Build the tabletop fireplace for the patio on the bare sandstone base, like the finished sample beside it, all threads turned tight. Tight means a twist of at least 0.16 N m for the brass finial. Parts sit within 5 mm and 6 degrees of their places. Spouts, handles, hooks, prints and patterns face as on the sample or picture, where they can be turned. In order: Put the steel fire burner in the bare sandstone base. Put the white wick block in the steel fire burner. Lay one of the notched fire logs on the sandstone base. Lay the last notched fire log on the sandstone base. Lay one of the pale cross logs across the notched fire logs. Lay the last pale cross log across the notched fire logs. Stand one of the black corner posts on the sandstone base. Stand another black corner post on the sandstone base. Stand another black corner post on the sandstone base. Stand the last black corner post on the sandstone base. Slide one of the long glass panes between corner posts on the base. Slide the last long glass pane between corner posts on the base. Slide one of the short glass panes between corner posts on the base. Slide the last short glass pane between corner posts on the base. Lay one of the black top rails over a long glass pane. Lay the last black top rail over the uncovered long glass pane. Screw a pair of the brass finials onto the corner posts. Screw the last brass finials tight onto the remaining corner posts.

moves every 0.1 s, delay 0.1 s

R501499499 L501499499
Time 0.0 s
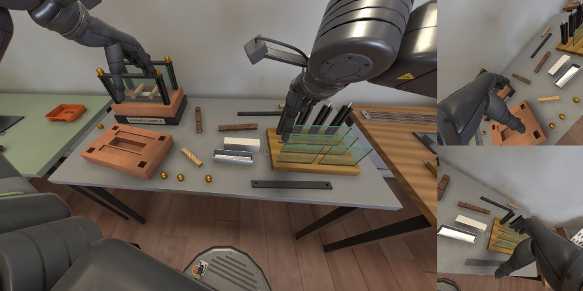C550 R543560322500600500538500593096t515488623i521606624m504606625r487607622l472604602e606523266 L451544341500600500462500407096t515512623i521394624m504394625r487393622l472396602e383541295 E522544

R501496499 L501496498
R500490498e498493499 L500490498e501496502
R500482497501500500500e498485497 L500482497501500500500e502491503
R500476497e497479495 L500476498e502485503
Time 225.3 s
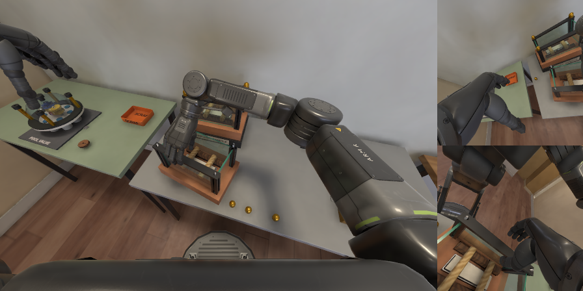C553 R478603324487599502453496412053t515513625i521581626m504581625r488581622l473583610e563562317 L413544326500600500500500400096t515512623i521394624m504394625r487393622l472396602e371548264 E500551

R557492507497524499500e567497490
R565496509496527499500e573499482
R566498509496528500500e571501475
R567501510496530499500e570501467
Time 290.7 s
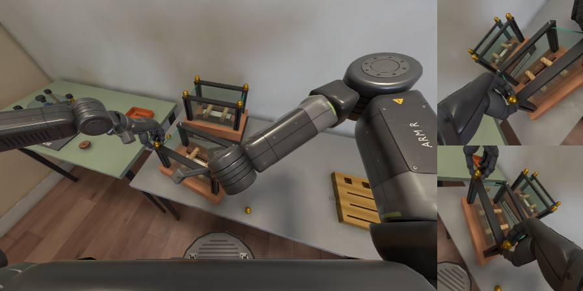C553 R500610309499600500504500600016t514530624i523563626m504559625r487555621l472558610e568540317 L444610340500600500431500428017t518469624i521436626m504439625r488444622l472441610e374540271 E500551

R501499498500541499500e459500502 L502498499501522500500t496479492
R501499498500527499500e472490499 L502498498501515501500
R502499499500521499500t506521493m501496498e478483497 L502498498500512501500t495479492
R502499499500493500500e507505501 L502498499500496500500
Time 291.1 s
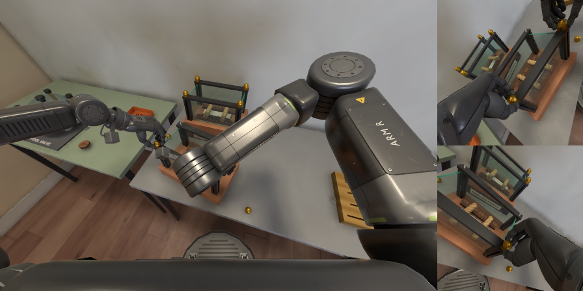C553 R500609309500600500548500588016t514530624i523563626m504559625r487555621l472558610e556537317 L444610340500600501415500447016t519468624i521436626m504439625r488444622l472441610e374541272 E500551

Lt493479492
L502498499500496500500
R500499499i498484494m500497499
hold
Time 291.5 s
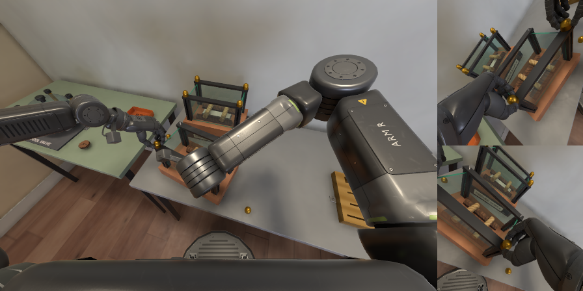C553 R500610309499600500536500593016t517530624i522564626m504559625r487555621l472558610e559541317 L444610340500600500420501440017t517469624i522436626m504439625r488444622l472441610e374541272 E500551

R500499498500503500500t502517494i498485495m500498499e496497500 L501498499500505500500
R501499499500509501500t502520494i498484495m500497499e490490498 L501498499500513500500
R501499499500518500500e483490498 L501498499500520500500t493479492
R501499499500526500500e480493498 L501498499500523500500
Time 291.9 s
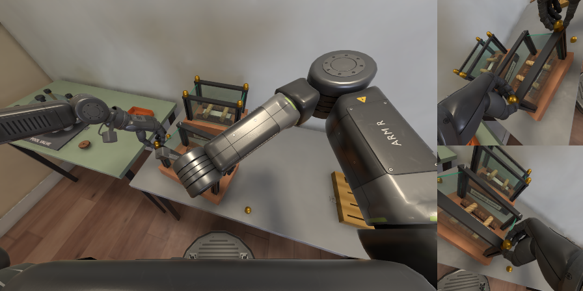C553 R500609309499600500548500588016t516530624i522564626m504559625r487555621l472558610e556538317 L444610340501600500412501453017t518469624i521436626m504439625r488444622l472441610e374542273 E500551

R501499498500525500500 L502499499500524500500
R501499498500515500500 L501498500500524500500i499515495m500508497
L501498500500519500500
L501498501500511500500t492480492
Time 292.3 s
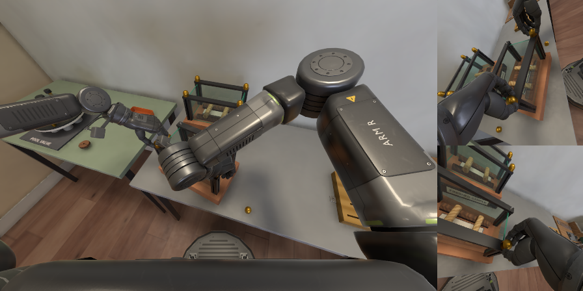C553 R500609309499600501567500574016t516531624i522565626m503559625r487555621l472558610e552538317 L445610339501600500402501483016t518468624i521438626m503437626r488444622l472441610e377544278 E500551

Rt503520493i498482494m501496498
hold
L500498502501500501500t491480492i499512496m502509496
hold
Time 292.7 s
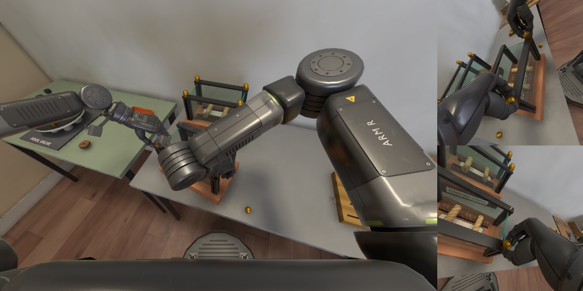C553 R500609309500600501567500574016t516531624i521565626m504560625r487555621l472558610e552538317 L445610339501600499401501486015t518468624i521439625m503437626r488444622l472441610e377545278 E500551

hold
L501498502500511501500
L501498501500523501500
R501499500t501519493 L501498502501529500500e514502521
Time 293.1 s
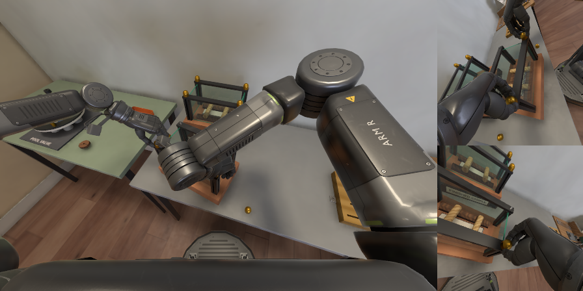C553 R500609309500600501567500574016t516531624i521565626m504560625r487555621l472558610e552538317 L445610340501600499400501495015t518468624i521440625m504437626r488444622l472441610e378545279 E500551

L501498502501527500500t490480493i500509497
L501498503501518500500
Lt492482493i500503499m500511495
Li500499500m500513495r500501499
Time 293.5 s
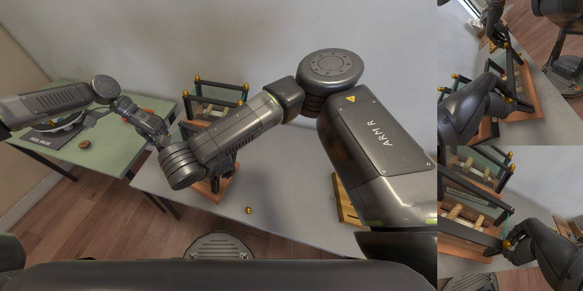C553 R500609309500600501567500574016t516531624i520565626m504559625r487555621l472558610e552538316 L445610339502600500404502526009t516465624i521448623m505435626r487443622l472441610e383546285 E500551

hold
Lt492484493m501513494r501503498
Rt500510497i500491497m500498499 Lt496492497m501507497r500502500
R502498498t500499500i500499500m500499500 L502497500t501500500m501500500r500500501
R502497498i500501500m500501500r500501500l500501500 L502496500t500501500m500499500r500499501l500499500
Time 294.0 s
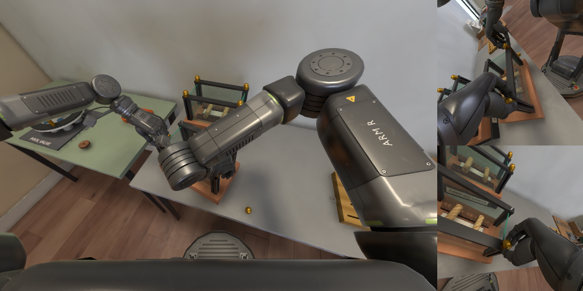C553 R500609309500600501567500574017t516531624i521565626m504560625r487555621l472558610e552538316 L445610339501600500404501527010t516466624i521447623m504435626r487444622l472441610e383546286 E500551

Rt500499500i499501500m500502500r500502500l500502500 Lt499501500i500498500m500498500r500497500l500498500
R501497499t500498500i499501500m500503500r500503500l500503500 L501496499t498501500i500498500m500498500r500497500l500497500
Rt500497500i500502500m500503500r500504500l500504500 Lt498501499i500497500m500497500r500496500l500496500
Rt500492500i500506499m500510500r500510500l499511500 Lt498508500i500487502m500492500r500488500l500489500
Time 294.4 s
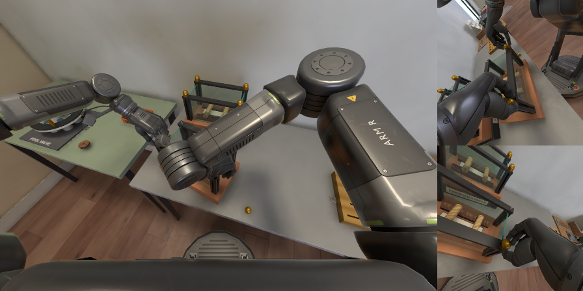C553 R500609309500600501567500574023t516528624i520569627m504562625r487558621l472561610e552538316 L445609340501600500404501527016t517469624i521444623m504433626r487441622l472438610e383545286 E500551

Rt499490500i501510498m500513500r500514500l500517500 Lt498515500i500482502m500489500r500483499l501487500
Ri500506499 Lt498516500i500484502m500493500l500489500
Rr500510500 Lt499508500m500498499l500492499
Ri500499500 Lt500501500i500496500r500498500
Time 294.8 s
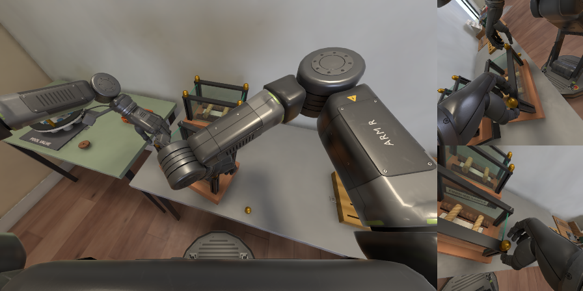C553 R500609309499600501567500574042t515519624i521576625m504575625r487572621l472577610e552538316 L445609340501600500404501527044t515484624i521426626m504424626r487424621l472425610e383545286 E500551

hold
hold
L501498502500500501500
L502498505
L502498504
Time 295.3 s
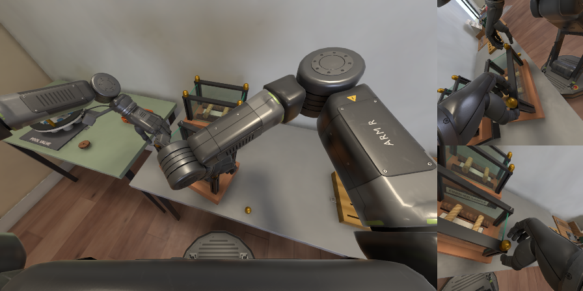C553 R500609309500600501567500574043t515518624i521576625m504575625r487576621l472578610e552538316 L445609340501600500404501527043t515482624i521425625m504425625r487424622l472422609e383545286 E500551

hold
hold
hold
R500499500500498500500t500505500i500496500m500495500r500495500l500496500 L501499499500498500500t500494500i500505500m500504500r500505500l500505500
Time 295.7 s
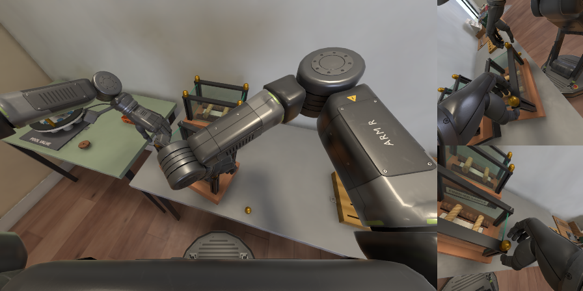C553 R500609309499600501567500574043t515518624i521576625m504575625r487576621l472578610e552538316 L445609341500600500404500527043t515482624i521425625m504425625r487424622l472422609e384545287 E500551

R498499501500495500500 L501499500500495500500
R499500501500487500500t500505500i500496500 L501499499500487500500i500505500m500504500r500505500
R500500500500477500500t500502500i501500500m501500500r500498500l500497500 L501499499500477501500i500501500m499500500e488495483
R502499499500463500500t500508499i500496500m500498500e522485498 L501498498500463501500t501491498i499505499m500502500
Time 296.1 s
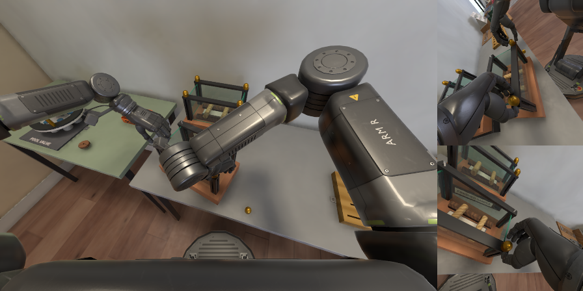C553 R499609309500600500552500585033t515523624i521571625m504571625r487571621l472574610e554536316 L445609341500600499400500508033t515477624i521430625m504429625r487429622l472427609e381545284 E500551

R502499499500454501500t499500500i500500501m501500500 L501498499500453500500t500499500i500501500m500500501e483489472
R502498499500455501500t500508498i500495499m500497499 L501498498501455500500t501493498i500505499m500502499
R501498499500461500500t500497501i500499500m500499500 L502498499500462500500t500504501i500498500m500501500e492487483
R501499500500466500500i500499500m500500501 L502499499500466500500
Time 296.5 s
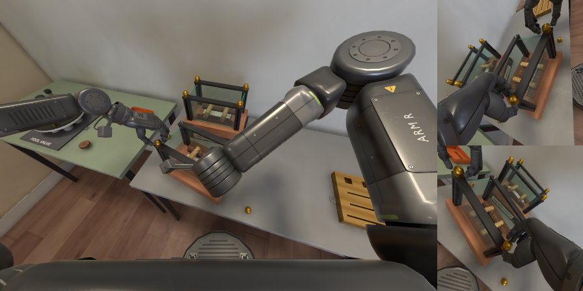C553 R499609310500600500493500600025t515528623i521568625m504569625r487570621l472572610e568531315 L445609342499600500413499450025t516471623i521433625m504430625r487430622l472427609e375540275 E500551

R501499501500465500500t500496501i500502501m500501501 L501499500500469499500i500497501
R501500500500457500500i500501500e544494488 L501499499500474499500e495503493
R501500499500449501500 L501498500500480500500
R501499499500446501500e539486482 L501498499500488500500
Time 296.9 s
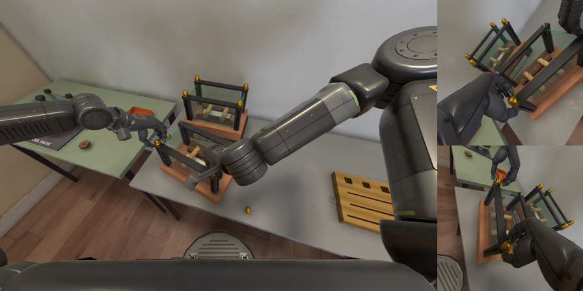C553 R499609310500600499445501584031t515524624i521570625m504570626r487570621l472572610e580529312 L445609341501600499436500424031t515476624i521430626m504430625r487430622l472427609e374538272 E500551

R501498499500451501500
R500498500500464501500
R499499500500478501500
R500499500500484500500
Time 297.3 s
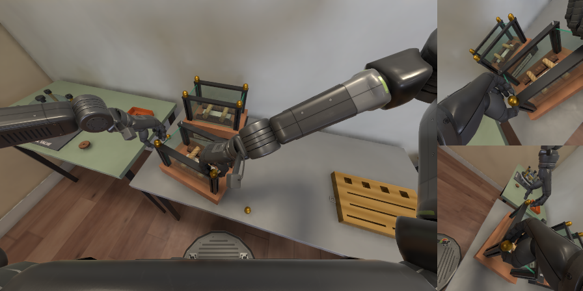C553 R499609310500600500406500535031t515524624i521570625m504570626r487570621l472572610e589520306 L445609342501600500441500419031t515476624i521430626m504430625r487430622l472427609e374539272 E500551

R501499499499486500500e482472493
R501499499499486500500 L501499499
R500499501501487500500e490490498
R500498501501487500500e520527507
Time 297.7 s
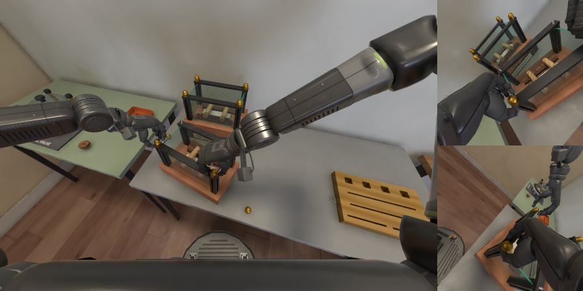C553 R499609310500600500401500515031t515524624i521570625m504570626r487570621l472572610e582510303 L445608342501600500441500419031t515476624i521430626m504430625r487430622l472427609e374539272 E500551

R502499499500486500500e531544510
R503500499500479500500e527551510
R501500499500473500500e521558510
R500499499500469500500e511561510
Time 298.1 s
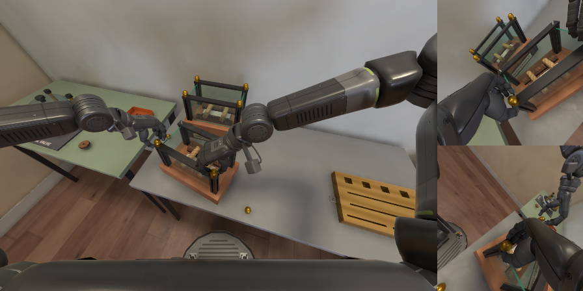C553 R498609310501600499401501488031t515524624i521570625m504570626r487570621l472572610e593531307 L445609342500600500441500419031t515476624i521430626m504430625r487430622l472427609e374539272 E500551

R500499498500464500500e502557509
R500499499500455500500
R501500498500447500500
R500498498501443501500
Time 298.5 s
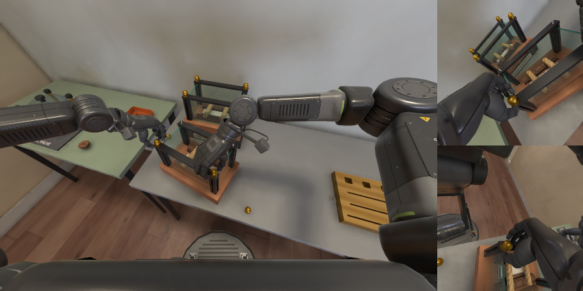C553 R498609310501600500426500433031t515524624i521570625m504570626r487570621l472572610e588550312 L444608342501600500441500419031t515476624i521430626m504430625r487430622l472427609e374539272 E500551

R500499498501452501500e461508512
R500499499500472500500
R502499499
hold
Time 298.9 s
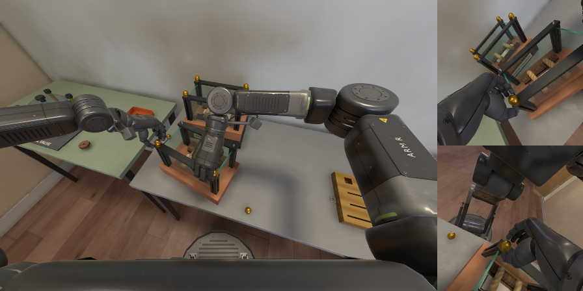C553 R498609310500600500463500407031t515524624i521570625m504570626r487570621l472572610e578553315 L445609341501600500441500419031t515476624i521430626m504430625r487430622l472427609e375539272 E500551

R502500499501500500500
Rt500502500i500499500m500498500r500499500l501498500 Lt500498500i500503500m500501500r500502500l500502500
R501500500t500505500i500496500m500494500r500496500l501495500 Lt500495500i500506500m500505500r500505500l500505500
R502501500 L501500499i500506500r500505500l500505500
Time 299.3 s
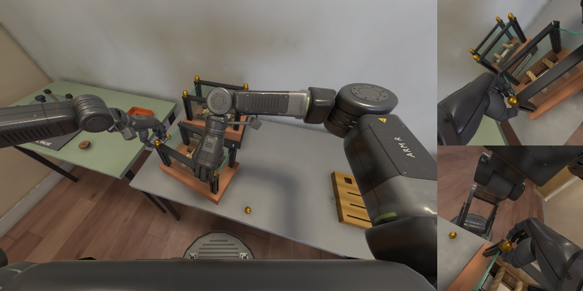C553 R498609310500600500463500407028t515526624i521568625m504568626r487569621l473570610e578553315 L445609341501600500441500419027t515474624i521433626m504432625r487432622l472429609e374539272 E500551

Rt500504500i500496500m500494500r500496500l500495500 L501501499t500496500i500506500m500505500r500505500l500505500
Rt500504500i500495500m500494500r500496500l500495500 L502500499t500501500i500501499m500505500r500505500l500505500
Rt500499500i500501500m500494500r500496500l500494500 Li500501499m500505500r500505500l500505500
Ri500501500m500497500r500496500l500494500 Lt500498499i500504499m500500499r500506500l501506500
